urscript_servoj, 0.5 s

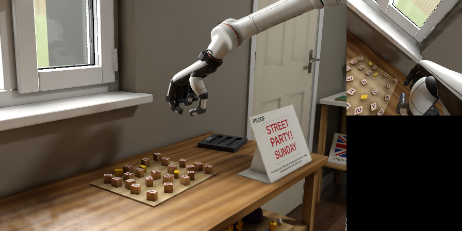R joints 4 12 102 -18 34 6, 696 -42 934, -1 0 -100, 98 -20 -1, 13, tips 24 42 155, 25 90 156, 9 62 106, -14 57 94, -31 55 85. Torso joints 403. Base. Camera 179 1162 1218, 42 -88 -21, -90 -43 1
servoj([0.0705, 0.2128, 1.7841, -0.3199, 0.5956, 0.0975])
rq_move(232)
set_thumb([0.024, 0.042, 0.155])
set_index([0.025, 0.090, 0.156])
set_middle([0.009, 0.062, 0.106])
set_ring([-0.014, 0.057, 0.094])
set_little([-0.031, 0.055, 0.085])
set_torso([0.403])
set_base([0.000, 0.000, 0.0000])

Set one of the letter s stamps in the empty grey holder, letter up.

servoj([0.0717, 0.2074, 1.7782, -0.3185, 0.6084, 0.0882])
rq_move(231)
set_thumb([0.025, 0.043, 0.155])
set_index([0.025, 0.091, 0.157])
set_middle([0.009, 0.062, 0.105])
set_little([-0.030, 0.055, 0.085])
set_torso([0.385])
set_base([0.000, 0.000, -0.0001])
